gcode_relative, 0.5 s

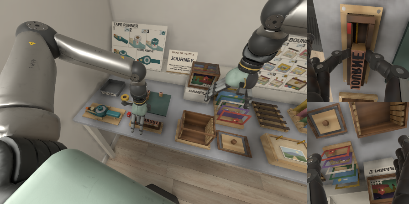R 550 -104 259, 0 0 -100, 0 100 0, 126, tips 0 -75 145, 23 74 147, 0 74 147, -23 74 147. L 441 246 51, -3 -1 -100, 99 14 -3, 18, tips 0 19 144, 23 -78 145, 0 -16 146, -23 -78 145. Base. Camera 127 33 616, 61 27 -75, 41 -91 0

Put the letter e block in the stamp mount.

T2 G91 G1 X-0.4 Y0.1 Z-1.1 A0.0 B0.0 C0.0 S20.9
T2 M100 (thumb) 0.0 18.5 6.3
T2 M100 (middle) 0.0 -27.0 12.0
